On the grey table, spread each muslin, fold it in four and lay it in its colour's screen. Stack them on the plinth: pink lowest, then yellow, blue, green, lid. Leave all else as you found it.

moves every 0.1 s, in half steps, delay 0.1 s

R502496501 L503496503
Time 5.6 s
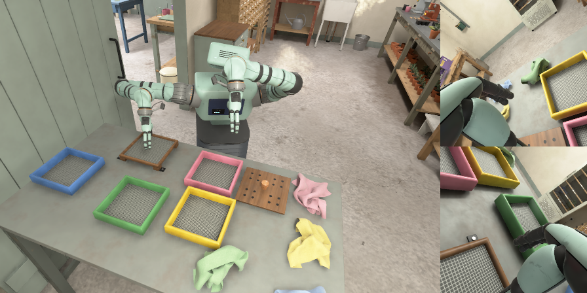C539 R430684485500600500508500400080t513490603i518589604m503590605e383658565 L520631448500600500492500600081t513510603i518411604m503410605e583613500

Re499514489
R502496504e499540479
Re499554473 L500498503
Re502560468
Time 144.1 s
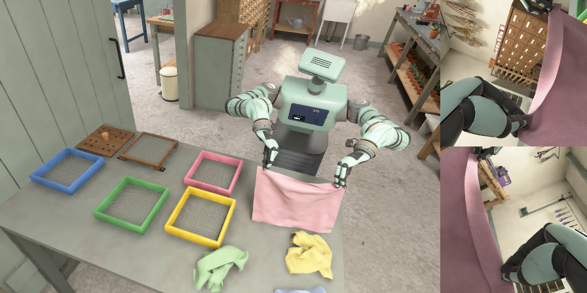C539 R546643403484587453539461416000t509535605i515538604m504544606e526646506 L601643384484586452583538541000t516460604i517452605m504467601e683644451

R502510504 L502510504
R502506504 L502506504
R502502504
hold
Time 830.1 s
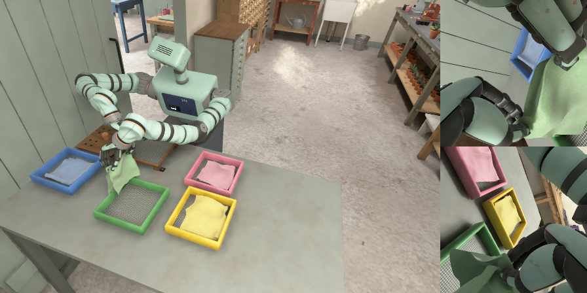C539 R420663441487593465594501467001t512533603i518546604m504549605e360631520 L412663418487593464594500466000t514470604i518457605m504457605e486654467

hold
hold
hold
hold
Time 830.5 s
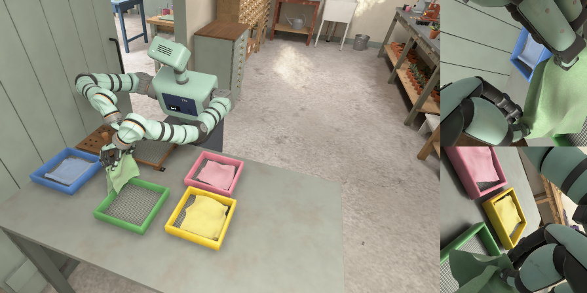C539 R420663441487593465594500467001t512533603i518546604m504549605e360631520 L412663418487593464594500466000t514470604i518457605m504457605e486654467

hold
hold
R503498500500500503500 L504498501500500503500
R503498497502502507500 L504498498501502508500
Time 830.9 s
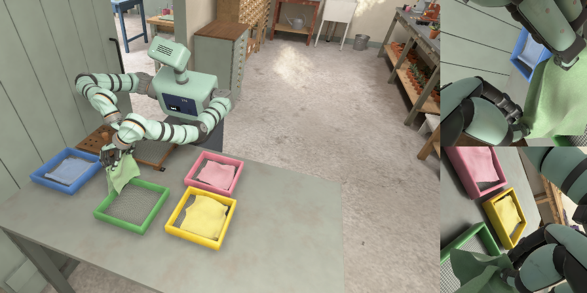C539 R420663441487593465594501467001t512533603i518546604m504549605e361631520 L412663418487593464594500466000t514470604i518457605m504457605e486654467

R503498493504502511500 L505500494503502513500
R505500491504502514500 L505500491501502514500
R503500490506504515500 L505500491500502516500
R503500490506504515500 L505500491502502517500
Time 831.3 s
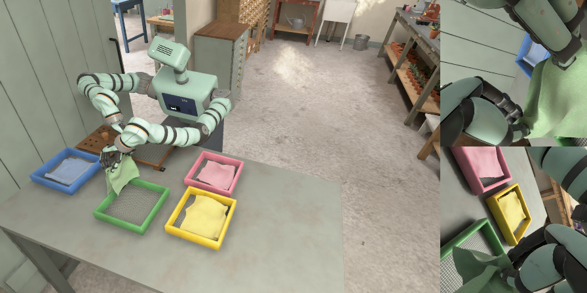C539 R420663439480593468594508466001t512533603i518546604m504549605e365629518 L412663416480592466593508465000t514470604i518457605m504457605e488656466

R505498491503502515500m500496499 L505502491502504517500
R503498493503502515500 L503500493502504517500
R502500491504504514500 L503500493503502515500
R503500490504504514500t502509497i499494498 L503500493503502515500
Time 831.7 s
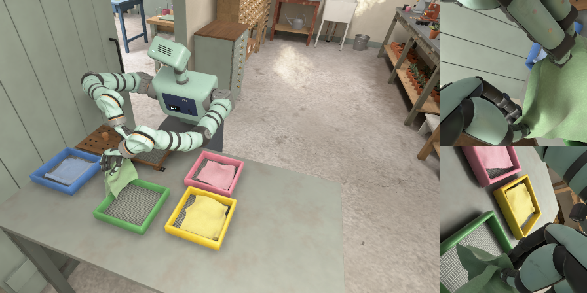C539 R420664436468591473591522464001t512533603i518546604m504548605e373627514 L412664413466589469590521463000t514470604i518457605m504457605e490660465

R503500490505502517500 L503502493500502516500
R502500491505502517500 L505500491500502516500
R503500493504504514500i500493497 L505500491502502517500
R503500493504504514500 L502500491502502517500
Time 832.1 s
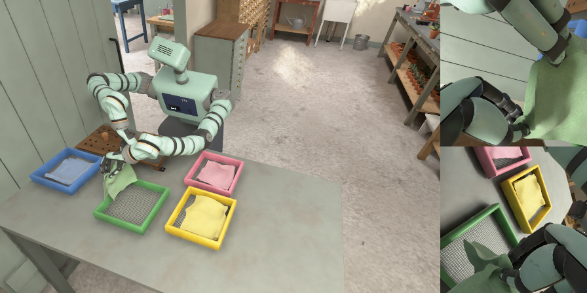C539 R420664433458588477587532463001t513533603i517546605m504548605e379626511 L412664411457585470587531462000t514470604i518457605m504457605e491663465

R502500491503502515500 L502502491501504514500
R502500491504502514500m500496498 L503500493501504514500
R502498494504502511500 L503498497503502513500
R503498497501502508500 L501500498501500508500
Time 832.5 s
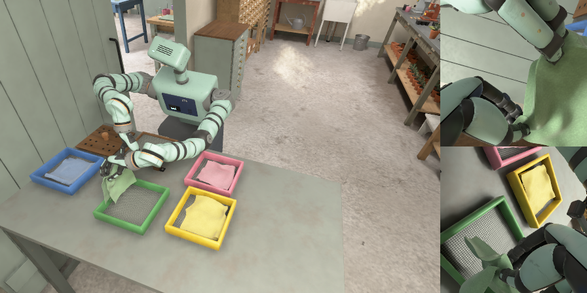C539 R420665431449584481583542463001t513533603i518545604m504548605e387626509 L412665408446580473582542460000t514470604i518457605m504457605e491664465

L502498501499500504500
hold
R499496504500500500500
hold
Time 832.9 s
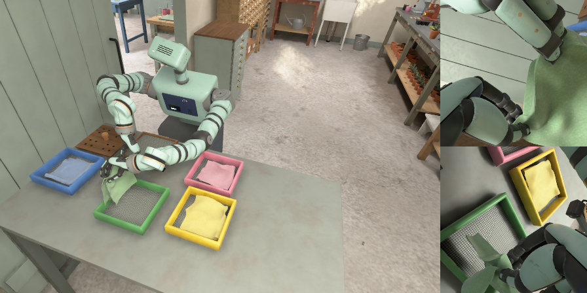C539 R420665430446582482581545462001t513533603i518545604m504548605e390626508 L412665407443578474580545460000t514470604i518457605m504457605e491665465

hold
hold
L501496506
R499496504 L499496507
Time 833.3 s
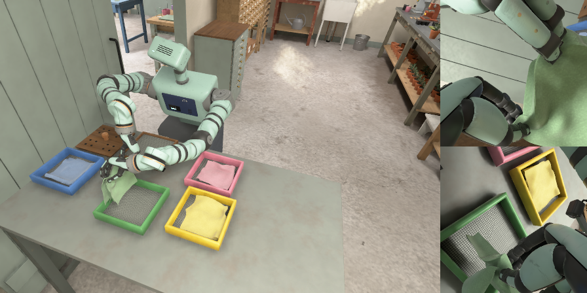C539 R420665430446582483581546463001t513533603i518545604m504548605e390626508 L412665407443578474580545460000t514470604i518457605m504457605e491665465

hold
hold
hold
hold
